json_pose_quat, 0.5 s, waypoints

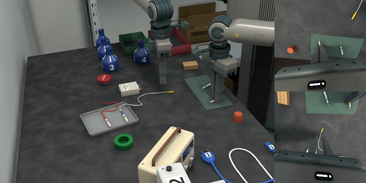R 621 -164 862, 1 -1 -100, 75 67 0, 22. L 578 33 815, 0 0 -100, -46 -89 0, 6. Camera 1548 442 1488, -67 -53 -52, -58 81 -7
{"right": {"position": [0.621, -0.164, 0.862], "rotation": [0.005, 0.409, 0.913, -0.002], "gripper": 0.022}, "left": {"position": [0.578, 0.033, 0.815], "rotation": [0.000, 0.972, -0.235, 0.000], "gripper": 0.006}}

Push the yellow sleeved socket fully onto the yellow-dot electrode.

{"right": {"position": [0.611, -0.161, 0.862], "rotation": [0.000, 0.373, 0.928, -0.001]}, "left": {"position": [0.578, 0.033, 0.813], "gripper": 0.000}}
